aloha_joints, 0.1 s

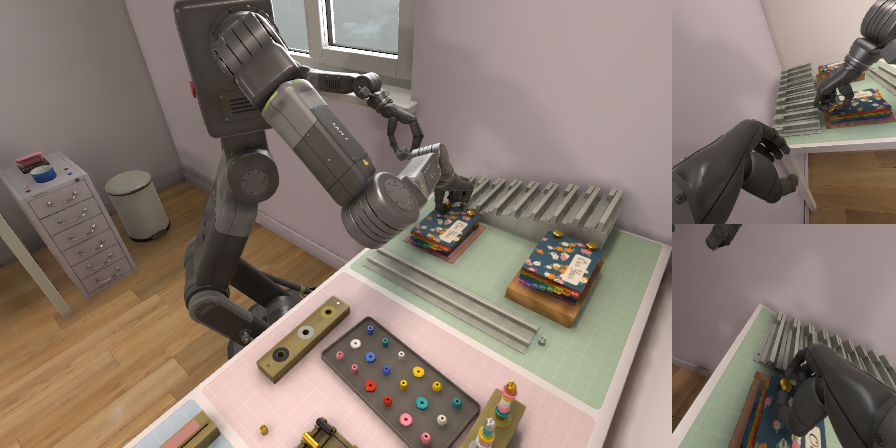R joints 30 45 -60 101 26 -47 37, 451 -176 37, 4 2 -100, 93 37 4, 6, tips 18 32 106, 18 62 108, 6 45 63, -10 42 56, -22 42 51. L joints 32 39 -55 103 57 -41 14, 433 55 112, -7 -37 -93, -80 58 -18, 31, tips 15 -24 124, 21 -70 125, 4 -69 125, -12 -70 122, -28 -72 109. Torso joints 393. Base. Camera -50 -902 644, 20 77 -60, 95 -30 -7
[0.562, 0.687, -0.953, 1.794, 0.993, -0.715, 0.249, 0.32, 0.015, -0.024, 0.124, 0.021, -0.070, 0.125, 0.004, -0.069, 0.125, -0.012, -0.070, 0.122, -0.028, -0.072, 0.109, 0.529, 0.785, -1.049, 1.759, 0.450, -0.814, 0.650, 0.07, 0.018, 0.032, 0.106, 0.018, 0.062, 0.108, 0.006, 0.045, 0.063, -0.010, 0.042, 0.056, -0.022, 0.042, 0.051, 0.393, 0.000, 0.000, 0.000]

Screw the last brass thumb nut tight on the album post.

[0.562, 0.687, -0.953, 1.794, 0.992, -0.715, 0.250, 0.32, 0.015, -0.024, 0.124, 0.021, -0.070, 0.125, 0.004, -0.070, 0.125, -0.012, -0.070, 0.122, -0.028, -0.072, 0.109, 0.391, 0.605, -0.899, 1.800, 0.061, -1.215, 1.104, 0.00, 0.018, 0.035, 0.105, 0.019, 0.055, 0.105, 0.006, 0.045, 0.063, -0.010, 0.042, 0.056, -0.022, 0.042, 0.051, 0.393, 0.000, 0.000, 0.000]
